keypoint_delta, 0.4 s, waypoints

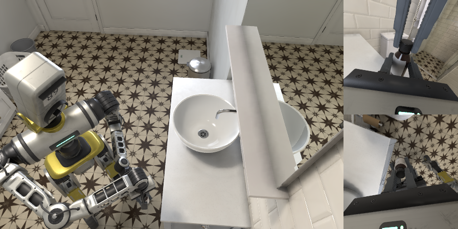R -123 1031 332, 0 100 0, -88 0 -48, 22. L -118 1083 324, 61 17 -77, -79 0 -62, 38. Camera 1215, 0 79 61, 100 0 0

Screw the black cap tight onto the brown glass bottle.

R499500501482500470519500526 L500500500509501507493500495
